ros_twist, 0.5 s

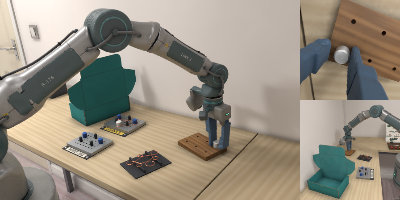R 684 -203 829, 0 0 -100, 12 99 0, 32. Base. Camera -92 -776 1372, 61 70 -36, 73 -68 -9

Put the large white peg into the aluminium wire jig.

twist: {linear: {x: 0.001, y: -0.001, z: 0.000}, angular: {x: 0.00, y: 0.00, z: 0.00}}
gripper: {position: 0.000}
cmd_vel: {linear: {x: 0.000, y: 0.000}, angular: {z: 0.000}}
